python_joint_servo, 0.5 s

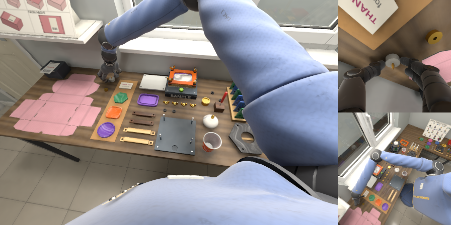R joints 101 0 -122 80 -38 -3 56, 910 252 28, 37 31 -88, -48 87 11, 44, tips 0 -36 178, 15 23 179, -15 39 178. Torso joints 603. Base. Camera 127 -16 647, 55 -11 -83, -19 -98 0
arm.servo_j([1.772, 0.008, -2.135, 1.400, -0.669, -0.056, 0.979])
arm.gripper.move(0.044)
arm.move_thumb(0.000, -0.036, 0.178)
arm.move_index(0.015, 0.023, 0.179)
arm.move_middle(-0.015, 0.039, 0.178)
torso.move(0.603)
base.move(0.000, 0.000, 0.000)

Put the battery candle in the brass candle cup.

arm.servo_j([1.768, 0.010, -2.134, 1.399, -0.664, -0.053, 0.977])
arm.gripper.move(0.027)
arm.move_thumb(0.000, -0.034, 0.178)
arm.move_index(0.015, 0.013, 0.177)
